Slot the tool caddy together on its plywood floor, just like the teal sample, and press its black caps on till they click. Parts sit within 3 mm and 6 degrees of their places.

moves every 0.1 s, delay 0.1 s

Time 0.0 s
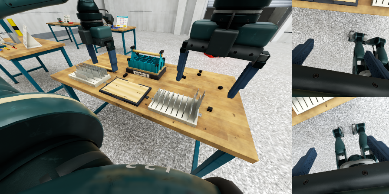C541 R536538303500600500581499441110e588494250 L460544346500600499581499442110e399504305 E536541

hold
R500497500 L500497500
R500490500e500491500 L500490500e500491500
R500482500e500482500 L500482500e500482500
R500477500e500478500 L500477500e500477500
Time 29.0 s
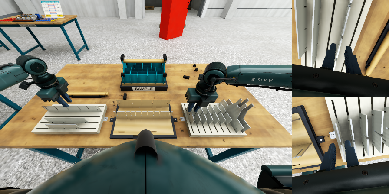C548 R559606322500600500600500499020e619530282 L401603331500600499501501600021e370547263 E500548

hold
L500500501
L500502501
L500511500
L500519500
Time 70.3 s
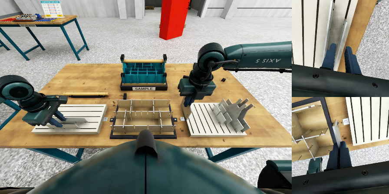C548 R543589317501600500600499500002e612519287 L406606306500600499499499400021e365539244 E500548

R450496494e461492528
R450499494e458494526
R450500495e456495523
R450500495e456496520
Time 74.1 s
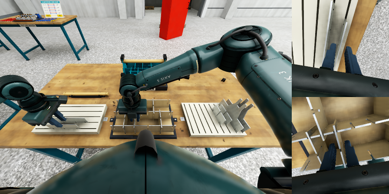C548 R488610312501600500600499499020e557526312 L406606306500600499499499400021e365539243 E500548

R524465502500500500496
R540479503e541483491
R551490504
R554494505
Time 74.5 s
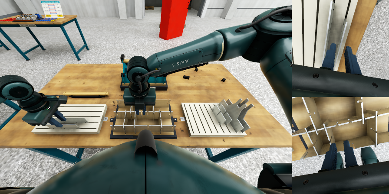C548 R498595313500600501600500499016e570518310 L406606306500600499499499400021e365539244 E500548

R554494505
R553494505
R553494505e547499474
R553494505e546499470
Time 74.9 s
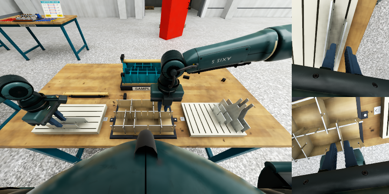C548 R522592314500600500600500499016e593517301 L406606306500600499499499400021e365539243 E500548

R553494505e542503468
R553494505e540506465
R554494504e537508463
R553494505e532509463
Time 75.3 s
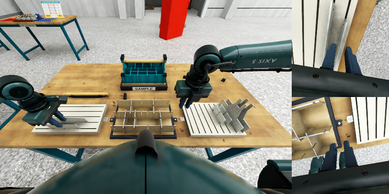C548 R545590316500600500600500499016e612518287 L406606306500600499499499400021e365539243 E500548

R553495505e528510463
R553494505
R554494505
R554494505
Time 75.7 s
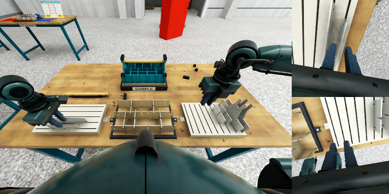C548 R568588318500600500600500499016e625523270 L406606306500600499499499400021e365539243 E500548

R554494505
R553494505
R552495505
R551496506
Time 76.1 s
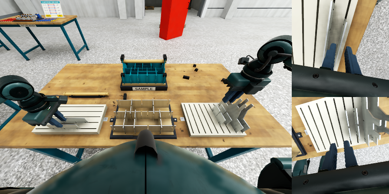C548 R592585320500600499600500499016e631529256 L406606306500600499499499400021e365539244 E500548

R543501505
R529506503
R515507502
R506504501500500499500
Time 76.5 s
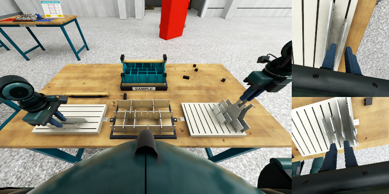C548 R610585321500600499600500499016e633533250 L405606306500600499499499400021e365539244 E500548

hold
hold
R499509500
R499519500
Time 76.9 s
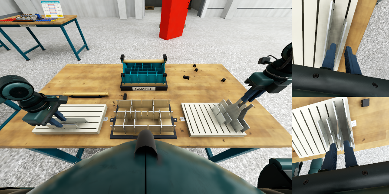C548 R612586321501600499600499499016e633533250 L406606306500600499499499400021e365539244 E500548

R500526500
R500528500
R500526500
R499521500e499499502
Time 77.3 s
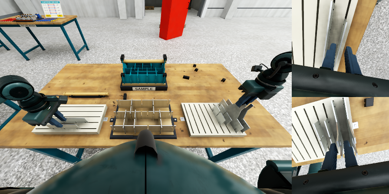C548 R612597321501600499600499499016e633534250 L406606306500600499499499400021e365539244 E500548

R500511500
R500503500
hold
R500500500500500500484
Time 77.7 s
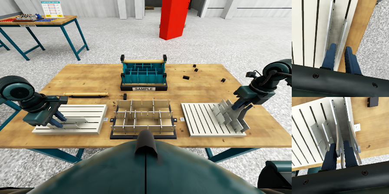C548 R611603321501600499600499499016e633535251 L406607306500600499499499400021e365539244 E500548

hold
hold
hold
R500498500
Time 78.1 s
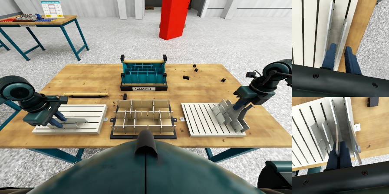C548 R611603321501600499600499499003e633535251 L406607306500600499499499400021e365539244 E500548

R500490500
R499478500
R497465500
R493456500
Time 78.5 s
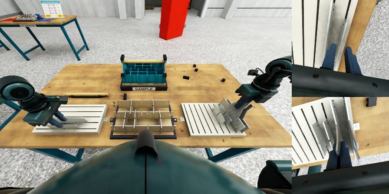C548 R611598321501600499600499499003e633534250 L406607306500600499499499400021e365539244 E500548

R481457500
R468465500
R458478500e494484517
R451489500
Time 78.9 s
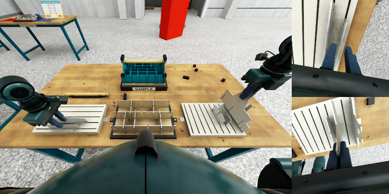C548 R603581321501600499600499499003e632531253 L405606306500600499499499400021e365539244 E500548

R449495500
R448497499
R448498499e485483528
R448497499e481483531
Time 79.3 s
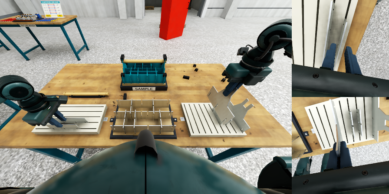C548 R581577321501600499600498499003e628524263 L406606306500600499499499400021e365539244 E500548

R448497500e478483532
R448498500e475483532
R448497499e472484532
R448497499e470486531
